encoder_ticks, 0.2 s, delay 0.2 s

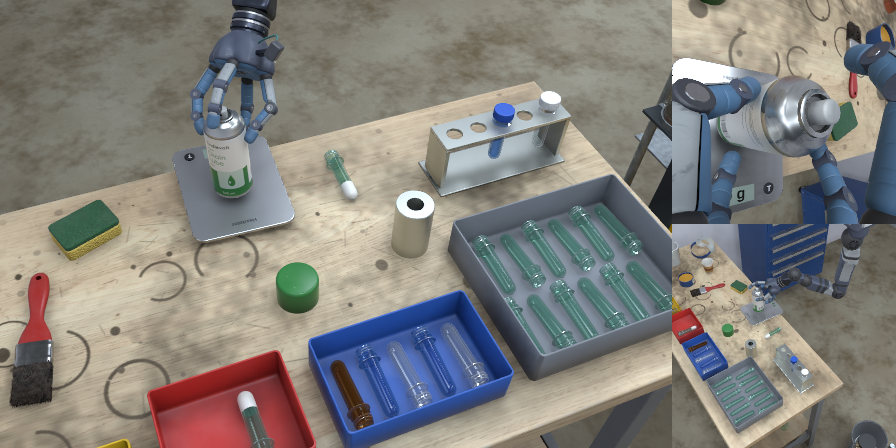R joints -54 -3 124 2 -69 89, 271 369 1055, 46 63 -63, 80 -60 0, 60, tips 0 -36 148, 69 0 147, -2 40 149, -74 -1 146. Torso joints 520. Base. Camera 453 1230 1824, -26 -61 -75, -93 37 2
1428,2011,3457,2075,1259,3057,60,0,-36,148,69,0,147,-2,40,149,-74,-1,146,520,0,0,2048

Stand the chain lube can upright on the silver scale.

1437,2008,3458,2052,1249,3071,45,0,-25,145,69,0,147,0,23,145,-74,-1,147,520,0,0,2048
